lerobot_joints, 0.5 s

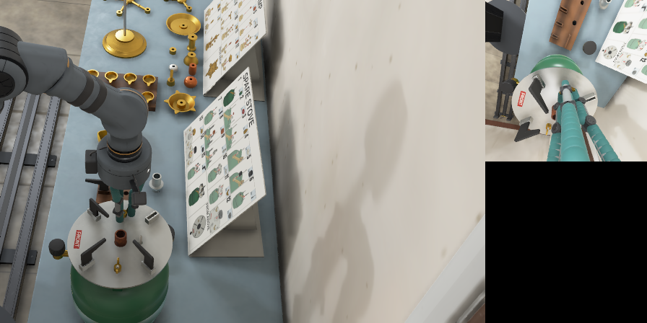R joints 31 -46 19 114 -14 55 -155, 505 5 277, 0 1 -100, 42 91 1, 16. Torso joints 830. Camera 568 -783 1391, 13 64 -76, 99 -3 15
{"j1.pos": 31.0, "j2.pos": -46.0, "j3.pos": 19.5, "j4.pos": 113.7, "j5.pos": -13.7, "j6.pos": 54.5, "j7.pos": -155.1, "grip.pos": 12, "t1.pos": 829.9}

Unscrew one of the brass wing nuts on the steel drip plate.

{"j1.pos": 30.8, "j2.pos": -46.0, "j3.pos": 19.2, "j4.pos": 113.9, "j5.pos": -14.0, "j6.pos": 54.1, "j7.pos": -154.0, "grip.pos": 21, "t1.pos": 830.0}
